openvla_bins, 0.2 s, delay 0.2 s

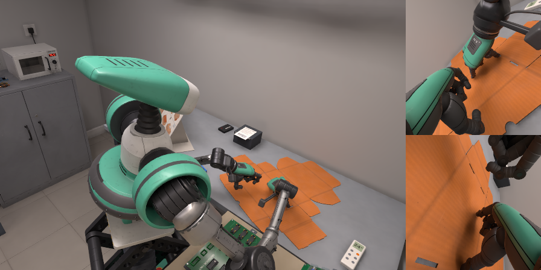R 332 270 1164, 41 64 65, -34 -55 76, 71, tips 7 -10 121, 15 107 123, 6 44 75, -10 41 66, -22 39 60. L 192 221 1137, 17 80 58, -95 29 -13, 28, tips 15 -17 107, 16 -77 108, 6 -44 74, -10 -40 66, -21 -39 60. Base. Camera 843, 5 -84 -54

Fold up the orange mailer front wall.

129 128 128 128 128 128 147 128 128 128 129 128 128 128 128 128 128 128 128 128 128 128 107 140 132 124 144 155 74 128 128 128 128 128 128 128 128 128 128 128 128 128 128 128 128 128 128
